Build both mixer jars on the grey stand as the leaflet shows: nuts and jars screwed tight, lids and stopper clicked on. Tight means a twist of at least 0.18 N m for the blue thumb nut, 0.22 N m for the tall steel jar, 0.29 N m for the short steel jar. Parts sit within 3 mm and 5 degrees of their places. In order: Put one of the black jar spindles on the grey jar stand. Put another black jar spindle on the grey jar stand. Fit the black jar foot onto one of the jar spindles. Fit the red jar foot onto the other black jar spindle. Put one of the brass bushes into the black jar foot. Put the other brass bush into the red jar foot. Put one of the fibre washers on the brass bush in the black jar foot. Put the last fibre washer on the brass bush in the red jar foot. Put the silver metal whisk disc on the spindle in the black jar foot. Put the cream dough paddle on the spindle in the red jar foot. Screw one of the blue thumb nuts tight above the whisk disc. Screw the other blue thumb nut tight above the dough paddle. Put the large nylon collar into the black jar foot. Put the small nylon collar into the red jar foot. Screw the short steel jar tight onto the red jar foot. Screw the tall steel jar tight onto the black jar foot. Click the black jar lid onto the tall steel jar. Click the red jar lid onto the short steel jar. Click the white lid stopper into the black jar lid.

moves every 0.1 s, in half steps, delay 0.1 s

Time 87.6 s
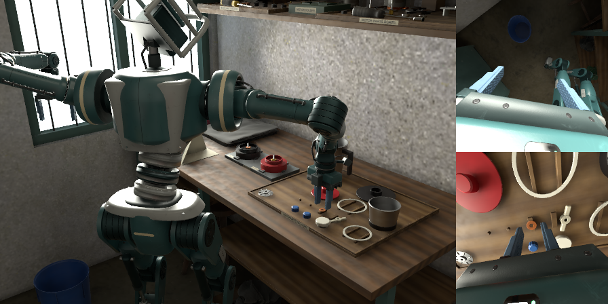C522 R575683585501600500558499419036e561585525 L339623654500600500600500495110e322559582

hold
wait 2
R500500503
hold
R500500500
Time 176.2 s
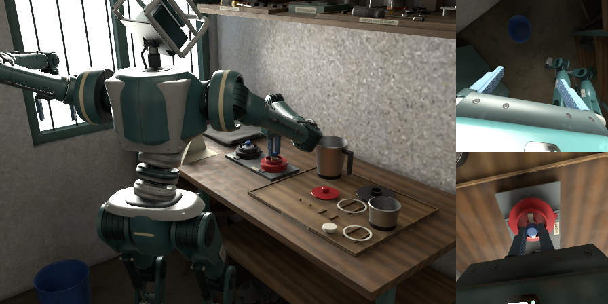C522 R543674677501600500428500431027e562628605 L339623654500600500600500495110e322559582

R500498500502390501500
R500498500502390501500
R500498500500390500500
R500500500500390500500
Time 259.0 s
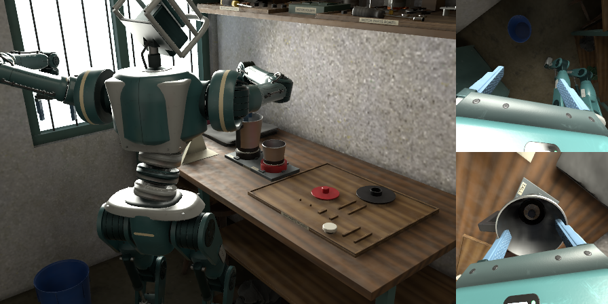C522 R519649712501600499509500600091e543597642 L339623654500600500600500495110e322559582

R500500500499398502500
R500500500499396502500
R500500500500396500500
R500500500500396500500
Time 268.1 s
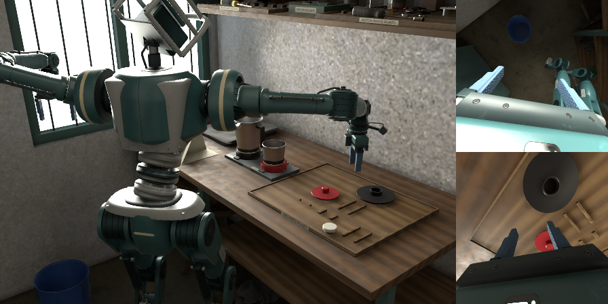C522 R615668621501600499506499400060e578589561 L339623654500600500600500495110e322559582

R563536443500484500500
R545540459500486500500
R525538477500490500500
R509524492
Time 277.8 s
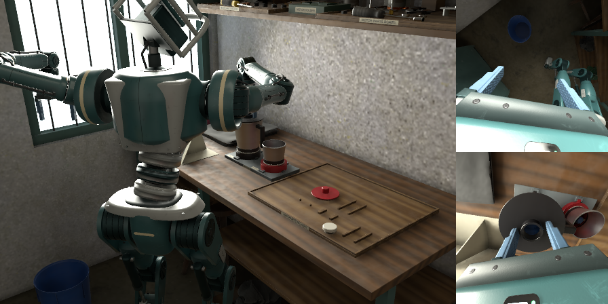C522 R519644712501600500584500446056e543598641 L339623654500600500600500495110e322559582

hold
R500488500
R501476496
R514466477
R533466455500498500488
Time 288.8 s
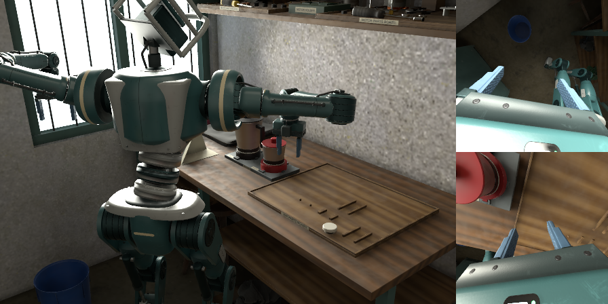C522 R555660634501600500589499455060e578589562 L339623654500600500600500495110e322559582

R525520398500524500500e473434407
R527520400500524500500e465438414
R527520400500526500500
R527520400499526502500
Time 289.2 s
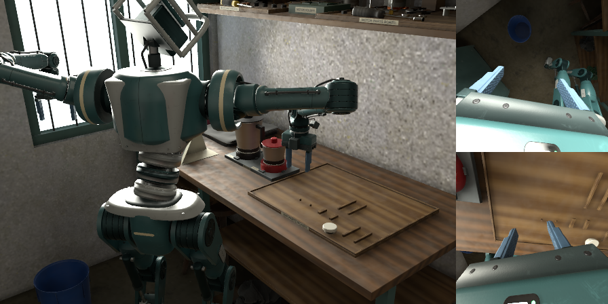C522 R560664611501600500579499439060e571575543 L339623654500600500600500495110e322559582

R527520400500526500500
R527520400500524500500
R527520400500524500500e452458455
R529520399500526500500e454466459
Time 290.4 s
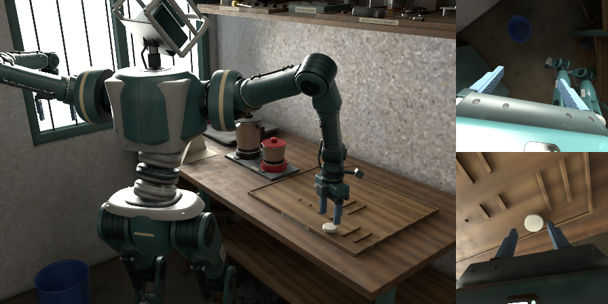C522 R575680555501600500539499408060e553560525 L339623654500600500600500495110e322559582

R500500500
R500500500500500500500
hold
R500502500
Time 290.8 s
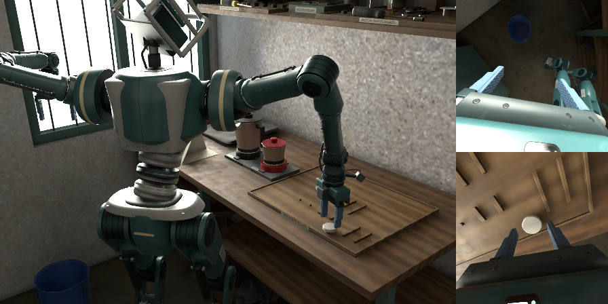C522 R575680555501600499539499408060e553560525 L339623654500600500600500495110e322559582

R499514502
R499526502
R500530500
R501524498
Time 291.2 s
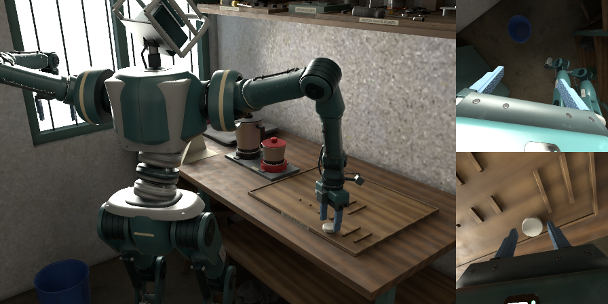C522 R575685555501600499539499408060e556563527 L339623654500600500600500495110e322559582

R500516500
hold
hold
hold
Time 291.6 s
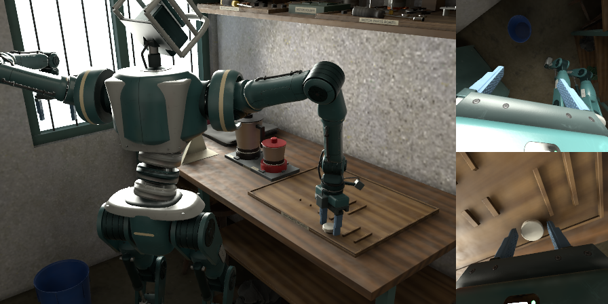C522 R575687555501600499539499408060e558564528 L339623654500600500600500495110e322559582

R500500500500502500460
R500500500500502500460
R500500500500500500460
R500500500500500500460
R500500500500500500490
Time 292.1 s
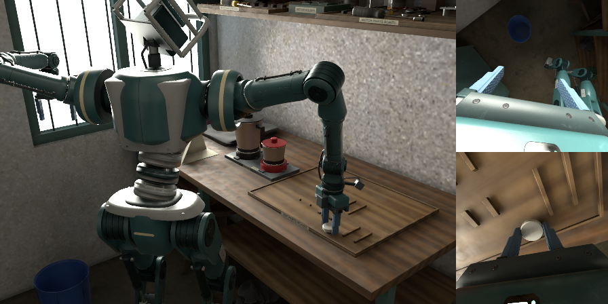C522 R575687555501600499539499408043e558564528 L339623654500600500600500495110e322559582

R500500500500500500490
R500500500500500500490
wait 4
R500488500e489494491
R500472503500498500500
R495456522500494500500
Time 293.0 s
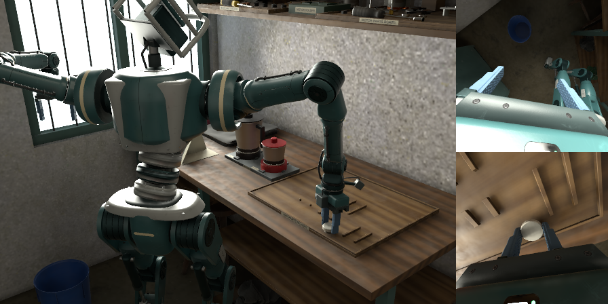C522 R575685555501600499539499408042e556563526 L339623654500600500600500495110e322559582

R488446545500488500500
R482452571500486500500
R477466590500486500500
R477474599499484502500e529520519
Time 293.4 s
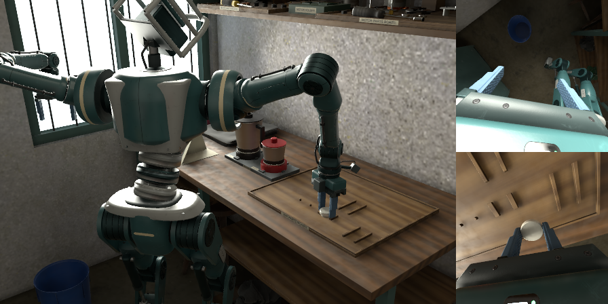C522 R572675567501600499546499411042e555559528 L339623654500600500600500495110e322559582

R476474600499484502500e533528520
R473472600502484501500
R472472599502484501500
R470472598500484500500
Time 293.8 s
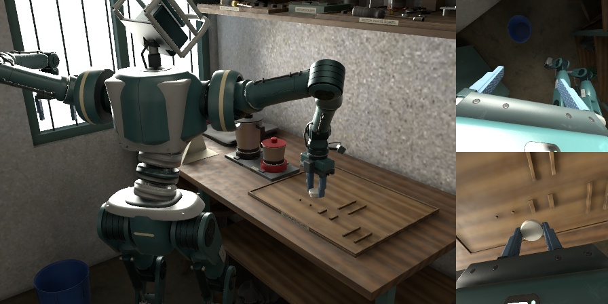C522 R567669589501600499556499417042e563566534 L339623654500600500600500495110e322559582

R467472598500484500500
R466472597500484500500
R466472597500484500500
R464472595500484500500
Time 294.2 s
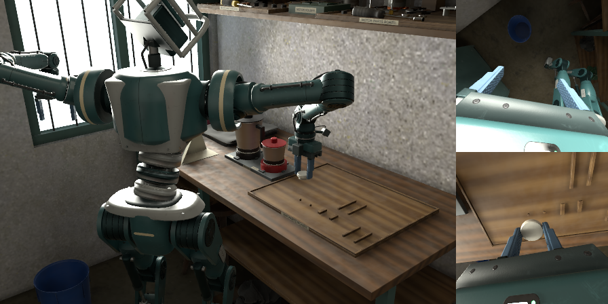C522 R560663610501600499566499425042e573577546 L339623654500600500600500495110e322559582

R464474595502484501500
R464474595502486501500
R462472596500486500500
R460472594501484498500
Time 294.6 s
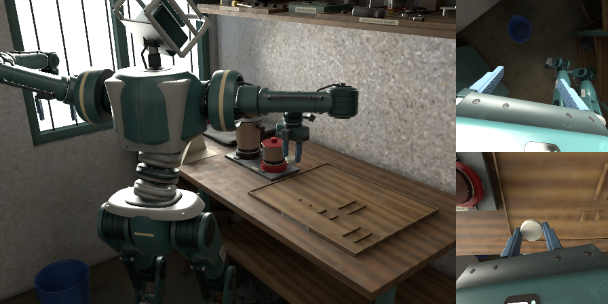C522 R552657631500600499574500433042e579591565 L339623654500600500600500495110e322559582

R462472596501484498500e502548606
R462472596500484500500e494534610
R462472596500484500500e484528612
R460472594500484500500
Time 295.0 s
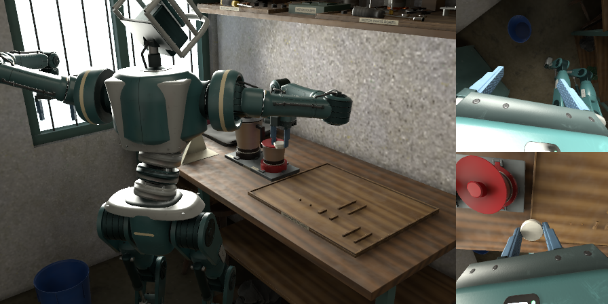C522 R543651652500600499581499442042e578600589 L339623654500600500600500495110e322559582

R460472594503484500500
R459472596503484500500
R462472596500484500500
R462472596500484500500
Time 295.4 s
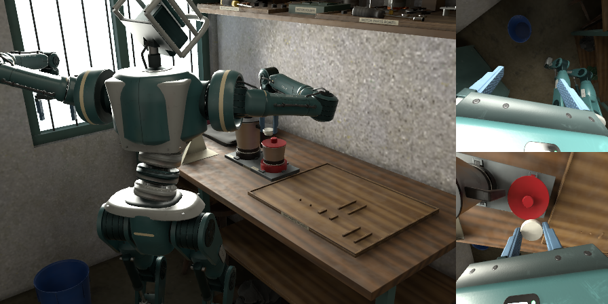C522 R535645673500600499588500452042e570602612 L339623654500600500600500495110e322559582

R460472594503486500500
R459472596503486500500
R462472596503484500500
R463474594503484500500
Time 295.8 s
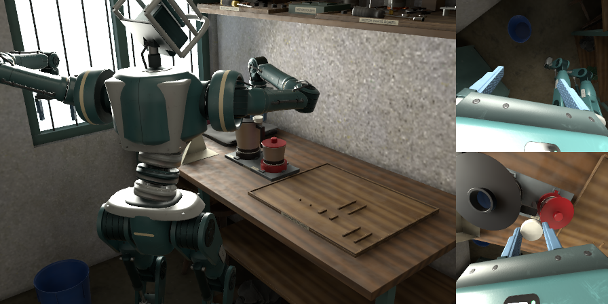C522 R526638693500600499593500462042e556599630 L339623654500600500600500495110e322559582

R465480588503486500500
R472496568503490500500
R481512547503494500500
R494514523
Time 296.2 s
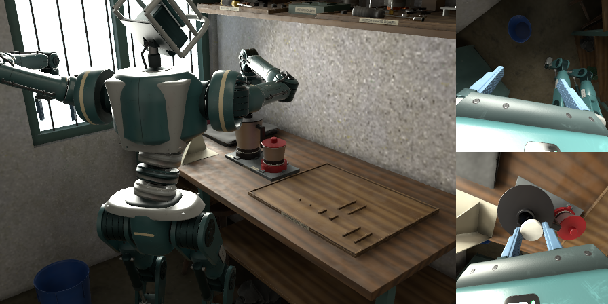C522 R519636710500600500596500471042e543595641 L338623654500600500600500495110e322559582

R499506507500500500500
hold
hold
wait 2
R500504500
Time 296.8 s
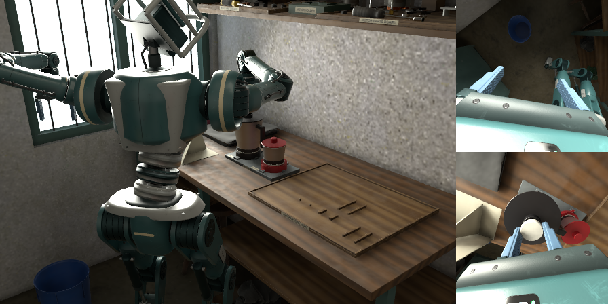C522 R519637712500600500596500471042e542595642 L339623654500600500600500495110e322559582

R500506500
R500506500
R501504498
R501506498
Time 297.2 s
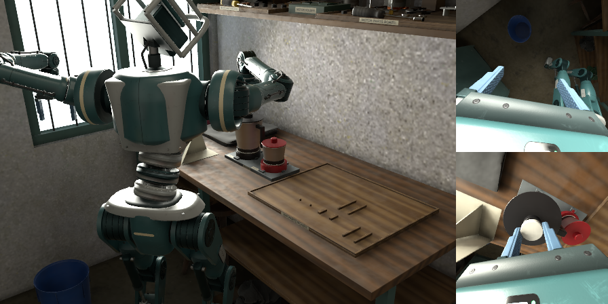C522 R519638712500600500596500471042e542596642 L339623654500600500600500495110e322559582

R500508500
R499508502
R499508502
R500508500
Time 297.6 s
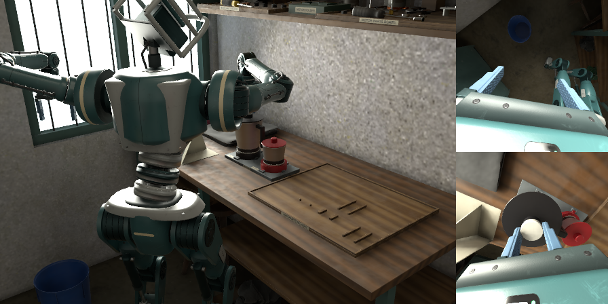C522 R519640712500600500596500471042e542596642 L339623654500600500600500495110e322559582

R500510500
R500510500
R500514500
R500518500
R500520500
R500522500
hold
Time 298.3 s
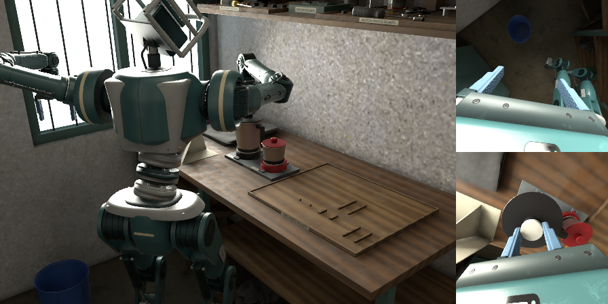C522 R519640712500600501596500471042e542597642 L338623654500600501600500495110e322559582

hold
R500516500
R500512500
R500506500
R500502500
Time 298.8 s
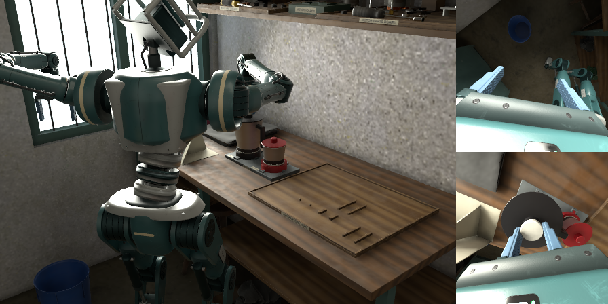C522 R519641712500600500596500471042e542597642 L339623654500600500600500495110e322559582

hold
hold
R500502500500500500514
hold
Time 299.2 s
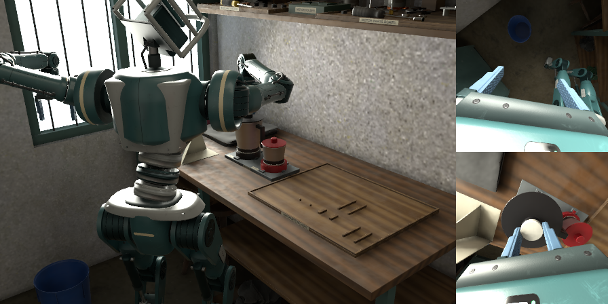C522 R519641712500600500596500471047e543597642 L339623654500600500600500495110e322559582

hold
hold
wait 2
R500488500500500500514
R498472496
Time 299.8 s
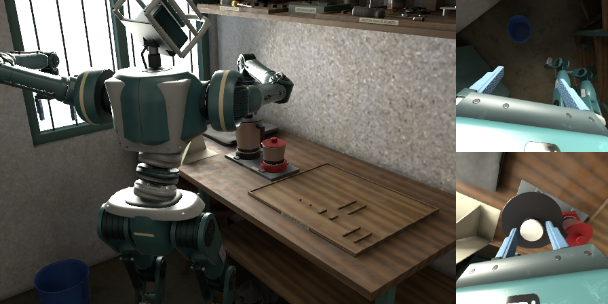C522 R519641712500600500596500471057e543596642 L339623654500600500600500495110e322559582

R496456476
R496448449e542478472
R493458421e560466459
R488472402e569474443
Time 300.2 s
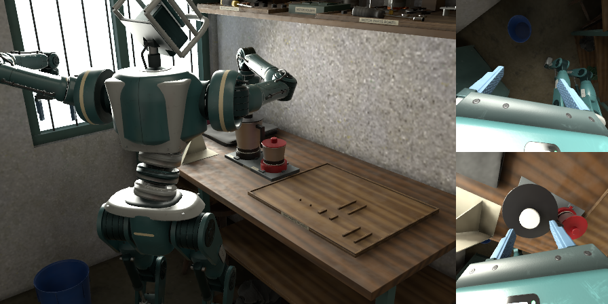C522 R518631704500600501596500471070e551591637 L339623654500600500600500495110e322559582

R489482394e563476443
R488482399e553476446
R490488416e537488456
R493490440e524494471
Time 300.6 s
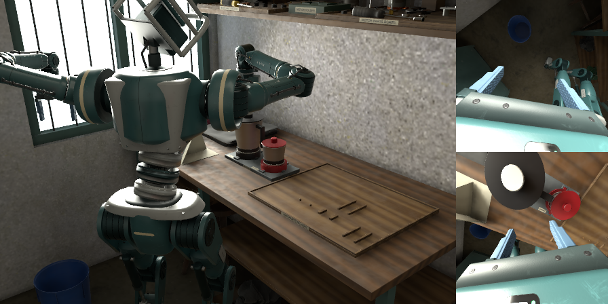C522 R515627683500600501596500471070e562587625 L339623654500600500600500495110e322559582

R496496468e513498485
hold
hold
hold
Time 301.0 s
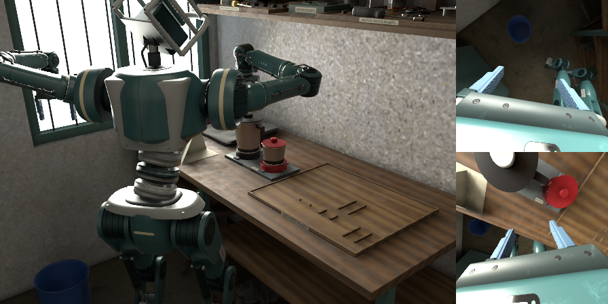C522 R514626677500600501596500471070e564587623 L339623654500600500600500495110e322558582

hold
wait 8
R501500498
hold
hold
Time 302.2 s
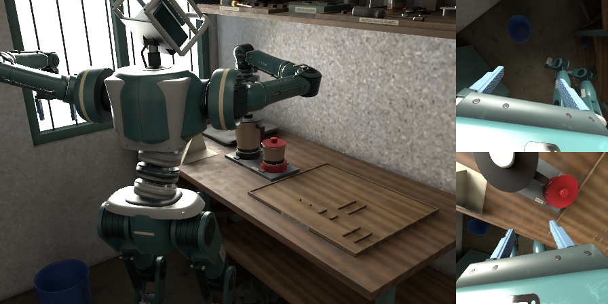C522 R514626677500600500596500471070e564587623 L339623654500600500600500495110e322558582

hold
hold
hold
hold
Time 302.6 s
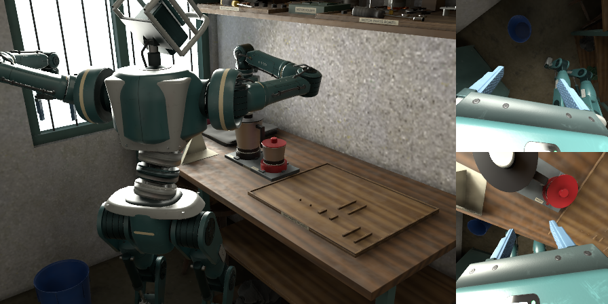C522 R514626677500600500596500471070e564587623 L339623654500600500600500495110e322558582

done
